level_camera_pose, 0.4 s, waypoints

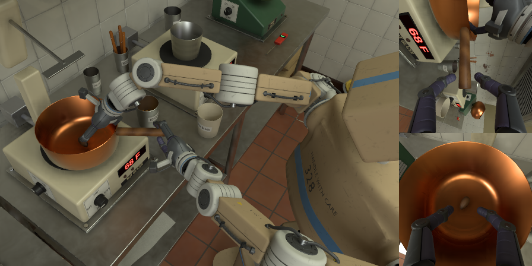R -263 755 638, -55 82 14, 31 4 95, 45, tips 0 -31 146, 0 30 146. L -63 721 611, -50 27 82, -17 -96 22, 35, tips 0 26 146, 0 -26 147. Camera 961, 5 76 65, 100 -7 0
R434689409445582514531504595045t500500500i500500500 L484680403450527582483404522035t500500500i500500500

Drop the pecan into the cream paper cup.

R428700410444582514531504595046t500499500 L484680403450527582483404522019t500492500i500510500
